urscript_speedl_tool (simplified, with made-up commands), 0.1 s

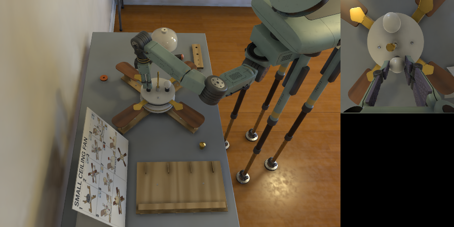R -51 1101 1031, 11 99 0, -8 1 -100, 36. Base. Camera 2042, 4 79 61, 100 -5 0

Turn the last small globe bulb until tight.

speedl(in_tool([-0.003, -0.007, -0.002, 0.00, 0.11, -0.57]), a=5)
rq_move(146)
set_base([0.000, 0.000, 0.00])
